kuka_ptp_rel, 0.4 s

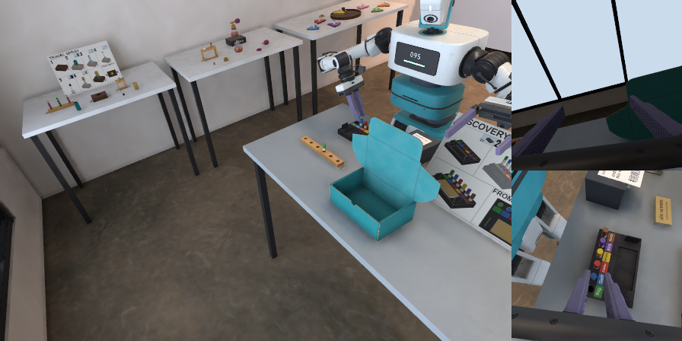R joints 49 53 -45 133 -89 89 -26, 314 -115 78, -6 44 -89, 99 12 0, 26. L joints -7 52 49 131 -120 67 4, 481 472 308, 97 3 -23, 0 -99 -12, 128. Torso joints 342. Base. Camera 1302 870 875, -31 -72 -61, -86 49 -14

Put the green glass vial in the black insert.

R: PTP_REL {A1 9.13, A2 -9.03, A3 -1.26, A4 -15.54, A5 0.51, A6 5.31, A7 -3.05}
L: PTP_REL {A1 -0.01, A2 -0.02, A3 0.07, A4 0.06, A5 0.02, A6 0.05, A7 0.01}
